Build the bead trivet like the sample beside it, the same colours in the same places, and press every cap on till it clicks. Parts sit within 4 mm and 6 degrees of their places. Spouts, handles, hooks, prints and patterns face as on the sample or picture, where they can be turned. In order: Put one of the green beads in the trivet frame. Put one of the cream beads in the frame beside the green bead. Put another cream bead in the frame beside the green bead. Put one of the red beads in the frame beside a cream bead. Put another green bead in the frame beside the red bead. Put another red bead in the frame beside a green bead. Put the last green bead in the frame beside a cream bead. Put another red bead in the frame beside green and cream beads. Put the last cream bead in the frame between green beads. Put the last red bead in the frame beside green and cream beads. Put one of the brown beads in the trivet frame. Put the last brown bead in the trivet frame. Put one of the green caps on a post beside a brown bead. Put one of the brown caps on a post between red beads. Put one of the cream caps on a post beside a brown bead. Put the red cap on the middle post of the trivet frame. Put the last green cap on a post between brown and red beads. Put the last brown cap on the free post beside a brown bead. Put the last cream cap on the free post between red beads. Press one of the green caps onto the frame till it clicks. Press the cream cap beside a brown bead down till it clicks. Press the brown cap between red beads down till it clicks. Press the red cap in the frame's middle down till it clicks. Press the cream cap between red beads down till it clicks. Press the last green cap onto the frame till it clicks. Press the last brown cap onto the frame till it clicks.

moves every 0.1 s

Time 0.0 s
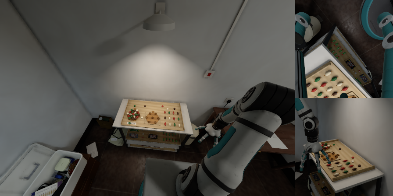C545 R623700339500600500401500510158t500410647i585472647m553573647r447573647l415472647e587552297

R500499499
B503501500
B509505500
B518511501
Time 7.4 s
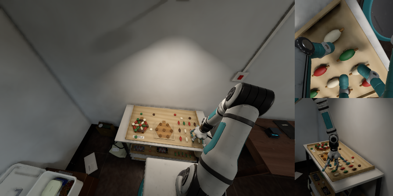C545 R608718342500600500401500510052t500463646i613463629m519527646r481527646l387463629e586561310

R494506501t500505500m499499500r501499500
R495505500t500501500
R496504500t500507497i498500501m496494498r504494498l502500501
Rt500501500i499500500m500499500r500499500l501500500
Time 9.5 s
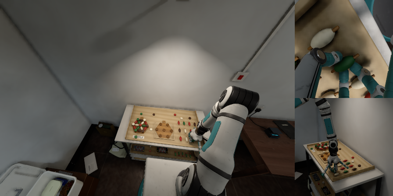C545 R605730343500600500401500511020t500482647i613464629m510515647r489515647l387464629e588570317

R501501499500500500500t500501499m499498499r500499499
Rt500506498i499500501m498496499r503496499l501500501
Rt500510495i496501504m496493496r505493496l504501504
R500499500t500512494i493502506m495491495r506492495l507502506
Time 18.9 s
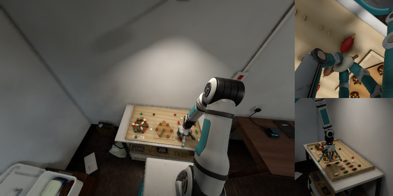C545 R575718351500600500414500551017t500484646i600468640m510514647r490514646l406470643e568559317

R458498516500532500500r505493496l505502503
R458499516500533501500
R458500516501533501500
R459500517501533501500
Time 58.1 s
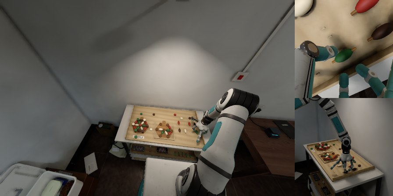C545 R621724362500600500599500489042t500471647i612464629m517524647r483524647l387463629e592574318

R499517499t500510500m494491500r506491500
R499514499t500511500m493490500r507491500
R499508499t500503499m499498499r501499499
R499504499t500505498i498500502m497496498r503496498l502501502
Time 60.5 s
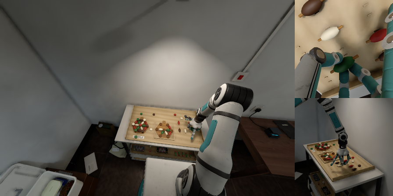C545 R606719364500600500600500498017t500484645i600467640m510514645r490514645l406470644e582568319

R449497507500491500500
R449499507500491501500
R449499508500491501500
R449499508500491500500t500509495r503494497
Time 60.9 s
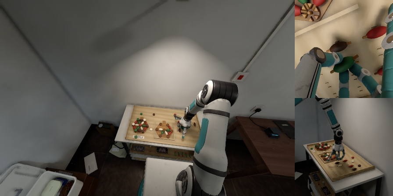C545 R581718368500600500599500514017t500484645i600467640m510514645r490514645l406470644e570566322

R449499508500490500500
R449500507500490501500
R449500507500491501500
R449500507500491501500
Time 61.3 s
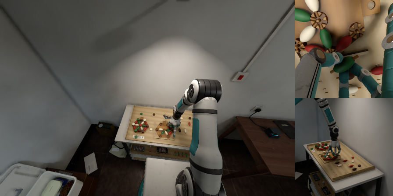C545 R559718372501600500596500528017t500484645i600467640m509514645r490514645l406470644e557565324

R451501507500491501500
R455504507500492501500
R463506506500493500500
R474506504501495500500
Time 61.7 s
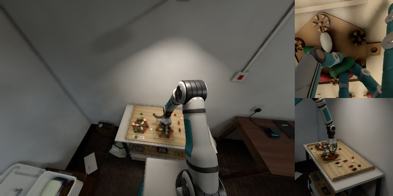C545 R541721375501600499592499539017t500484645i600467640m509514645r490514645l406470644e545568326

R485504501501497501500
R494501500
Rm497493496
hold
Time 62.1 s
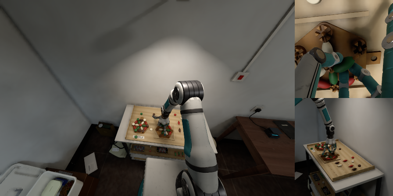C545 R538722375500600500591500540017t500484645i600467640m510514645r490514645l406470644e542569327

hold
hold
hold
R502499499
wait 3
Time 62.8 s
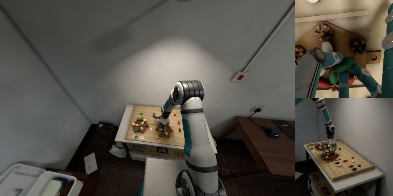C545 R538722375500600500592500540017t500484645i600467640m510514645r490514645l406470644e543569327

R502505499500501500500
R502511499500502500500
R502513499
R501511499500501500500
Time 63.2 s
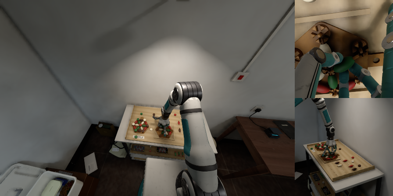C545 R538725375500600500592500539017t500484645i600467640m510514645r490514645l406470644e543572329

R501508499
R501505499
hold
hold
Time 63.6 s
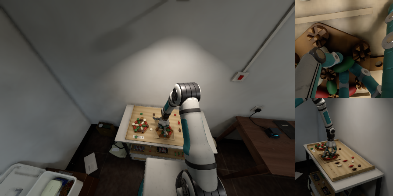C545 R539728375500600500593500538017t500484645i600467640m510514645r490514645l406470644e543574330

hold
Rt500505498m499496499r501497499l497499498
R500500499t500501500m500499500r500499500l499500500
Rt500499500m500501500r500501500
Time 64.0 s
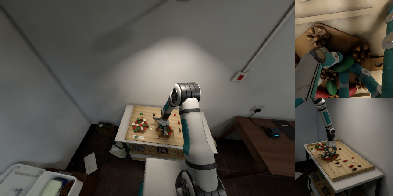C545 R538728375500600500593500538019t500483646i600467640m510514646r490514646l406470644e543574330

hold
Rm500500499
Ri501500499
Rt500500499i502499498r499500500l497499498
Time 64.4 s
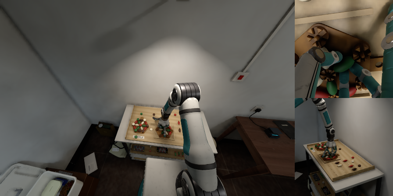C545 R538729375500600500592500538021t500482646i599468640m510515645r489515646l405470643e543574330

hold
R501496499t500497500m502502500r498502500
R501487499t500492500i505499497m504505500r496505500l495498497
R504479500t500489501i508498495m507508501r494508500l491497493
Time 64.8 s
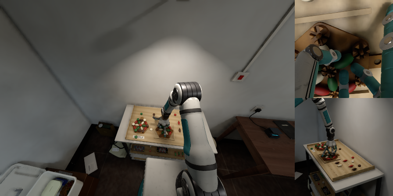C545 R539725375500600500592500538029t500477645i599468641m513518645r487518646l400468640e543572329

R512478501500502500500t500490501i513496490m507509501r494508501l489496491
R522483501500504500500i509497492l492497493
R533488503500506500500i507498494
R542492505500508500500t500499500i505499496r499502500
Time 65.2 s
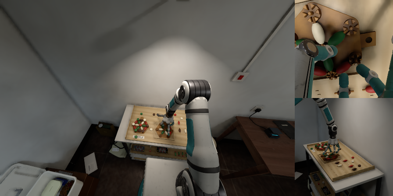C545 R550719377500600500595500531046t500469646i610464632m519525646r482525647l395466636e548567326

R548495505500510500500i503499497
R551497505500511500500
R552499505500510500500i501499499
R552499505500510500500i502499498
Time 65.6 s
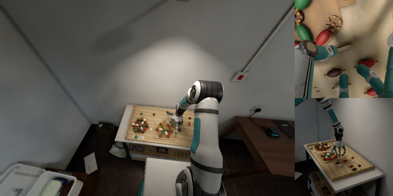C545 R571718379499600500599501516047t500468646i610464632m519526646r482526646l395466636e561568326

R552499505500510499500i504499496
R552499505500510499500i502500498
R551501506500510500500
R550502506500510500500
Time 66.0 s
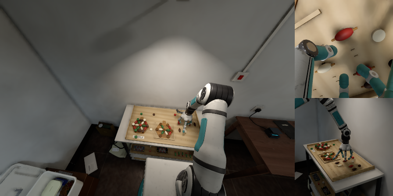C545 R594718382499600500600501501047t500468646i613464629m519526646r482526646l395466636e573572326

R547505505500509499500
R540506504500508499500
R529507502500506499500
R519506501501504499500
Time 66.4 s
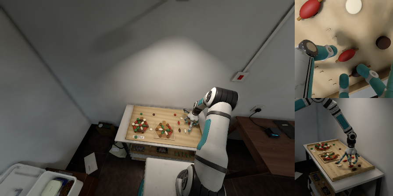C545 R609721384500600499600500490047t500468646i613464629m519526646r482526646l395466636e581579326

R508503500
R502500499
R499499500500500500500
hold
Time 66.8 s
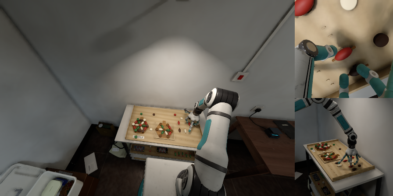C545 R610722384500600500599500489047t500468646i613464629m519526646r482526646l395466636e583580326

R500499499
R500502499t500502500m499498500r501498500l492497493
R499510499t500506500m497496500r503495500
R498516499t500509500m495493500r505493500
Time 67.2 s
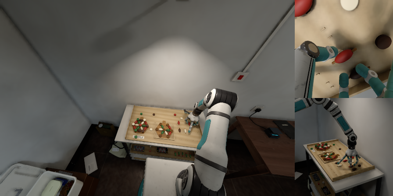C545 R610724384500600500599500489043t500471646i613464629m518524646r482524646l390464632e583582327

R499515499t500510500m494491500r506491500l497499497
R499511499t500511500m493491500r507490500
R500507499t500501499m499499499r501499499
R500503499t500505498i497500502m497496498r503496498l502501502
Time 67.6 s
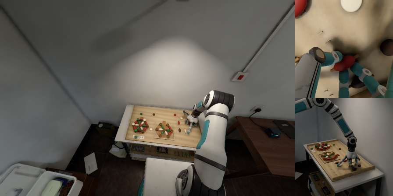C545 R610730384500600500599500489023t500481646i613464629m512516646r489516646l388463629e584586329

Rt500502500i500499500m499498500r502498500l499500500
Rm498498501
Rt500499500i501500499m500501500r500500499
R500500499t500504497i498501502m498497497r502497497l502501501
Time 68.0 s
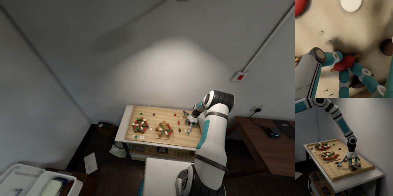C545 R610730384500600500599500489020t500482646i612463629m511515646r490515646l388464630e584586329

Rt500508495i495502505m496494496r504494496l505501504
Rt500509495i494502505m496494496r504494496l507502506
R499499500i494502505m496494497r504494497l506502505
Ri494502505l504501503
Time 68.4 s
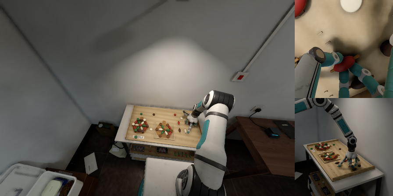C545 R610730384500600500599500489018t500484645i606465635m510514645r490514645l397466638e584586329

Ri494502505l503501502
Ri494502505
Rl502501501
Rl503501502
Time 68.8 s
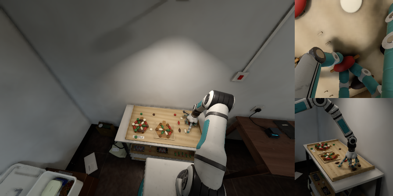C545 R610730384500600500599500489018t500484645i600467640m510514645r490514646l401468640e584586329

Rr503493496l504501502
R500497499l504501502
R500489499
R499480499500499500500m497494497l504502502
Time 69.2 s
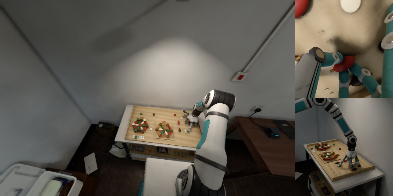C545 R610727384500600500599500489017t500484645i600468640m510514645r490513645l405469642e583584328

R494477498500494500500
R487479497500488500500r503494497l504502502
R479484497500481500500l504501502
R472489497500475500500
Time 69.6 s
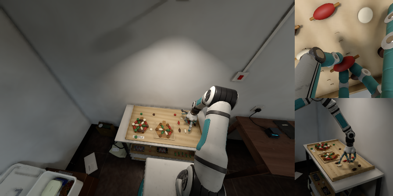C545 R603719384500600500599500512018t500484645i600468640m510514645r490514645l410471645e579577326

R467494496500470500500
R465496496500468500500
R465498495500467500500
R465499496500467501500
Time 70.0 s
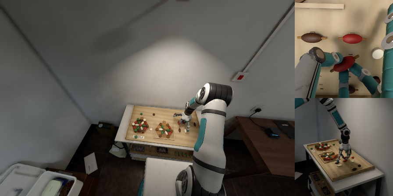C545 R588718382501600500582499557018t500484645i600468640m510514645r490514645l411471645e572572326

R465499496500467501500
R465499496500467500500m498493496
R465499495500467500500
R465499496500467501500
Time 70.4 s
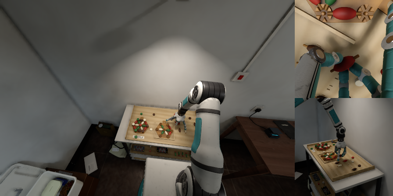C545 R572718381500600500545500589017t500484645i600468640m510514645r490514645l411471645e563569326

R465499495500467501500
R465499495500467500500
R465499496500467500500
R465499496500468500500
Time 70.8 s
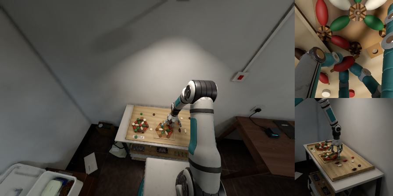C545 R559718379500600500502500600017t500484645i600468640m511514645r490514645l411471645e555568327

R465500495500468501500
R466500496500467501500
R466500496500467500500
R466500496500467500500
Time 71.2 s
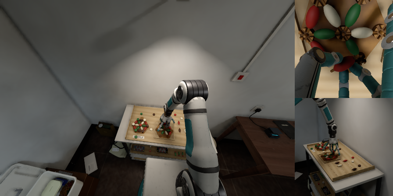C545 R541718377500600500448500586017t500484645i600468640m511514645r490514645l411471645e546567326

R468503496500470501500
R473505496500474501500
R480506497500480500500
R486505498500486500500
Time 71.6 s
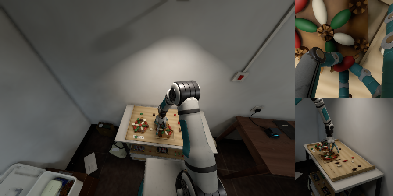C545 R531721376500600500423500564017t500484645i600468640m511514645r490514645l411471645e539569327

R493502498500493501500
hold
hold
hold
hold
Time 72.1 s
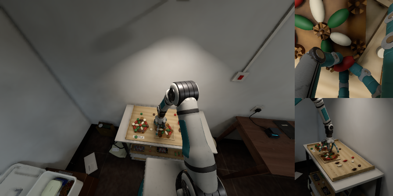C545 R529721376499600500419500559017t500484645i600468640m511514645r490514645l411471645e538570327

hold
hold
R502499499
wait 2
R501500499
R500506500
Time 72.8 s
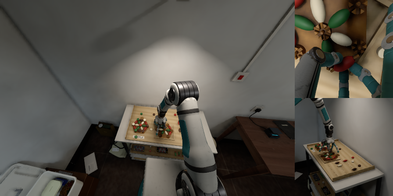C545 R529721376499600500419500559017t500484645i600468640m511514645r490514645l411471645e538570327

R500512501
R501513500m497494498r502493497
R501510499
R501507499
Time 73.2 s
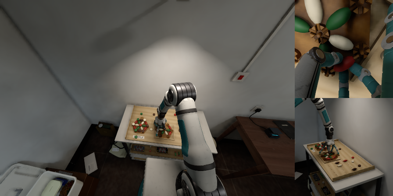C545 R529727376499600499419500559018t500484645i600468640m510514646r490513646l411471645e538574330

R501504499
R501502499
hold
hold
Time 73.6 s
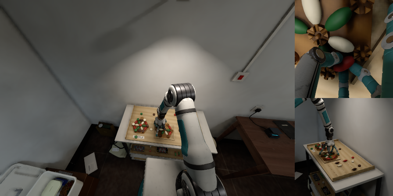C545 R529728376499600500419500559017t500483645i600468640m510514646r490513646l411471645e537575330

hold
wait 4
Rt500504498m499497498r501496498
R500500499t500501500m500499500r500499500
Rt500499500m500501500r500501500
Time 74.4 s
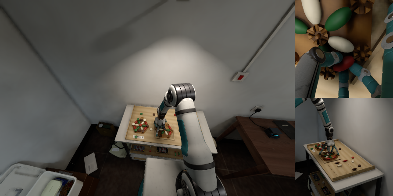C545 R529728376499600500419500559018t500483645i600468640m510514646r490513646l411471645e537575330

R501500499m501501500r499501500
hold
hold
hold
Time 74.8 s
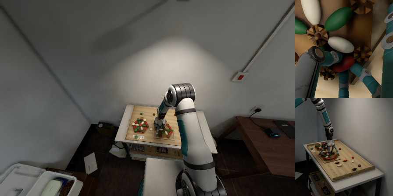C545 R529729376499600499419500559021t500482645i600468640m511515646r489515646l411471645e537575330

hold
R501489499t500499500m501501500r499501500
R502480499t500494500i502499498m503505500r497505500l496499498
R509478498501499499500t500489500i506498495m506508500r494508500l487496492
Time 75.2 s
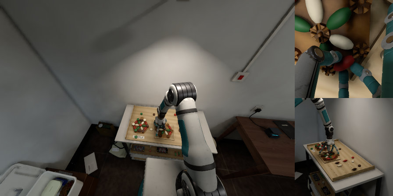C545 R530725376499600500419500559024t500480645i600467640m512517646r488516646l410471645e538572328

R519481496500497499500t500488501i505498496m506509501r493509501l484495490
R532486494500495500500i512496490r495507501
R542491493500494500500m503504501l489497492
R550495491500493500500i508498493r499502500l492497493
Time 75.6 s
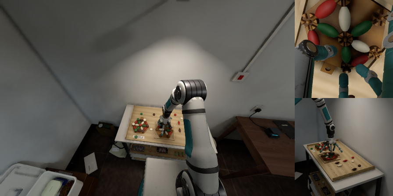C545 R542719375500600500416500554046t500468646i606465636m518525647r482525647l394466635e545566326

R554497490500492500500m501501500l494498495
R555498490500491500500l496499497
R555499490500491499500l498499498
R556500490500491499500
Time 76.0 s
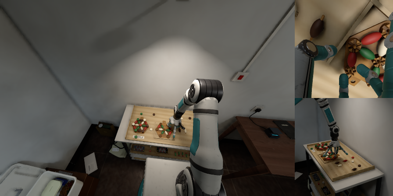C545 R566718371500600500409500542047t500468646i606466635m519526647r481526646l387463629e559565324

R555501490500492499500
R551504490500492499500
R545506491500493500500l498499498
R535507494500495500500
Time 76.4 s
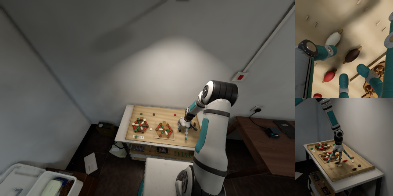C545 R587720367500600500405500531048t500468646i606466635m519526647r481526646l391464632e572567322

R524507496501496499500
R512504497l496499496
hold
R500499499
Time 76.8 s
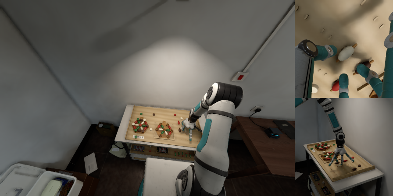C545 R594722366500600501404500528048t500468646i606466635m519526647r481526646l390464632e576569322

Rl497499497
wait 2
Rl496499496
R499499500
hold
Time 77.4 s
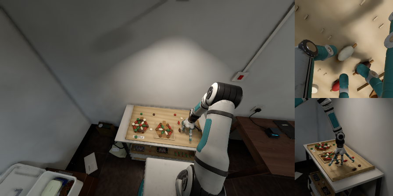C545 R594722366501600501404500528048t500468646i606466635m519526647r481526646l389464631e576569322

hold
hold
R500508498499500500500t500503500i507498494m498497500r502498500l498499498
R500516498t500507500m496494500r504495500
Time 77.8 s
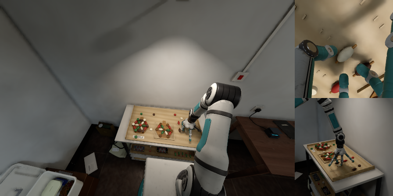C545 R594725366501600500404501528045t500470646i608465633m518525647r482525647l389464631e576570323

R500517499t500510500m494492500r506492500
R501512499t500511500i503499497m493491500r507491500
R501508499t500511500m493491500r507490500
R500504499t500503499m498497499r502497499l499500499
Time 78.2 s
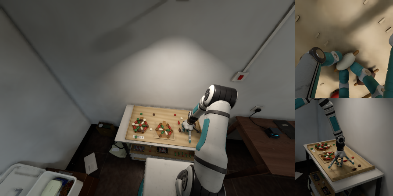C545 R594730366501600500404501528020t500482647i611464631m511515647r489515647l389463630e577575326

Rt500501500m499498500r501499500
Rt500503499m498497499r502498499
Rt500508497i499500500m496494497r504494497l500501500
Rt500511494i496501503m494491494r506491495l503501503
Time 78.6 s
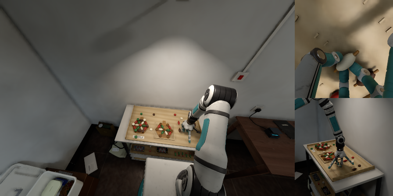C545 R594730366501600500404501528018t500483646i609465633m510515647r490514646l391465633e577575326

Rt500511494i494502505m494491494l506502505
Ri495501504l506502505
R500495499i497501502l506502504
R500486499i498500501l505501503
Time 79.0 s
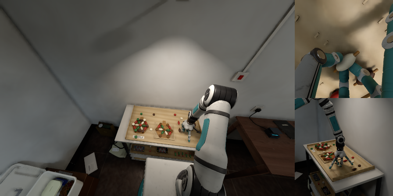C545 R594729366501600500404501528017t500484646i600467640m509514646r491513646l398467639e577574325

R497479500500502501500l504501503
R490477501500504501500i501500499m496491496l506502504
R480481503501506501500
R469486506501510502500i503499498l502501501
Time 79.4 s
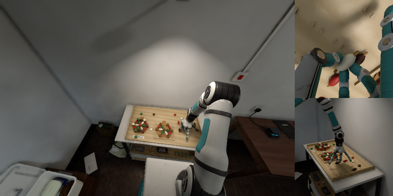C545 R587720367499600501406499535017t500484646i596469643m510514647r491513646l404469642e573568322

R461491507501513503500m495491495l501500500
R456495508501514503500l501500501
R453497508501515503500l503501501
R452499508501516503500
